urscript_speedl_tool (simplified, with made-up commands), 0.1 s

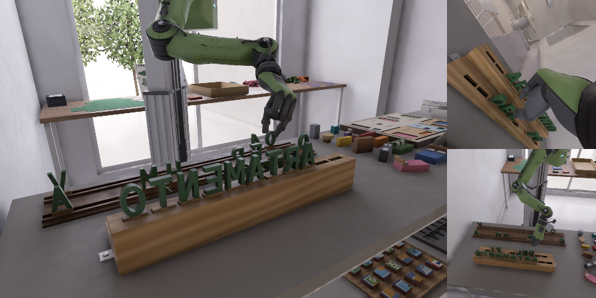R 111 173 649, -33 90 -30, 51 -10 -86, 15, tips 15 26 124, 15 68 125, 6 44 74, -10 40 66. Base. Camera 321, -1 32 95, 100 3 0

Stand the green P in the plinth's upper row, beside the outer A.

speedl(in_tool([-0.015, -0.203, 0.055, 0.00, 0.14, -0.01]), a=5)
rq_move(216)
set_thumb([0.000, 0.000, 0.000])
set_index([0.000, 0.000, 0.000])
set_middle([0.000, 0.000, 0.000])
set_ring([0.000, 0.000, 0.000])
set_base([0.000, 0.000, 0.00])
